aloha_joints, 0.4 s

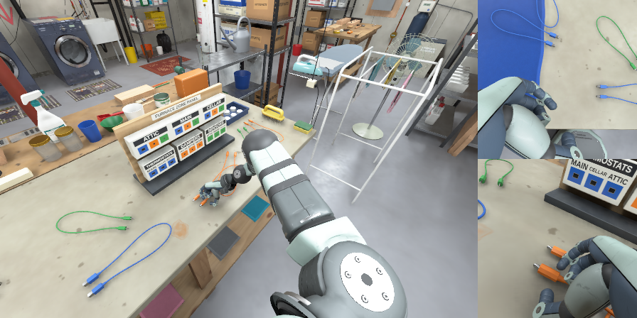R joints 97 24 -19 72 -59 2 -8, 542 -280 11, -8 53 -85, 99 17 0, 18, tips 14 18 91, 14 60 92, 5 37 62, -8 34 56. L joints 164 45 10 91 45 -58 8, 461 331 345, -21 -78 -59, -58 -39 72, 22, tips 13 -15 91, 14 -63 91, 5 -37 63, -8 -34 56. Torso joints 827. Base. Head -43 43. Camera 116 -56 685, 53 -50 -68, -68 -73 0
[2.869, 0.788, 0.175, 1.588, 0.777, -1.014, 0.141, 0.27, 0.013, -0.015, 0.091, 0.014, -0.063, 0.091, 0.005, -0.037, 0.063, -0.008, -0.034, 0.056, 1.694, 0.411, -0.329, 1.250, -1.027, 0.036, -0.145, 0.22, 0.014, 0.018, 0.091, 0.014, 0.060, 0.092, 0.005, 0.037, 0.062, -0.008, 0.034, 0.056, 0.827, 0.000, 0.000, 0.000, -0.750, 0.751]

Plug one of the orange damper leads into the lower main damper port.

[2.869, 0.788, 0.175, 1.588, 0.777, -1.014, 0.141, 0.27, 0.013, -0.015, 0.091, 0.013, -0.063, 0.091, 0.005, -0.037, 0.063, -0.009, -0.033, 0.055, 1.657, 0.417, -0.311, 1.213, -1.022, 0.037, -0.140, 0.22, 0.014, 0.018, 0.091, 0.014, 0.060, 0.092, 0.005, 0.036, 0.062, -0.008, 0.034, 0.056, 0.827, 0.000, 0.000, 0.000, -0.750, 0.751]
